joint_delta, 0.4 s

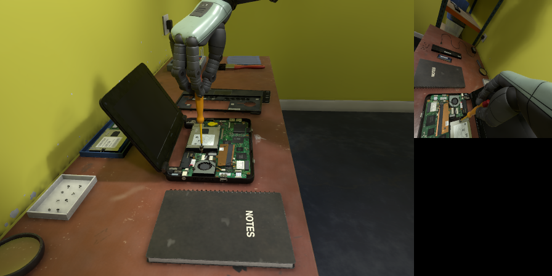R joints -52 18 74 41 -90 -89, 273 473 162, -4 7 -100, -78 62 7, 4, tips 21 45 148, 32 66 149, 8 69 149, -14 52 67. Torso joints 818. Camera -289 379 359, 86 13 -49, 13 -99 -4

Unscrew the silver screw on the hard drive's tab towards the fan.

R481606330474396283496t499516494i498493497m499489495r500500500
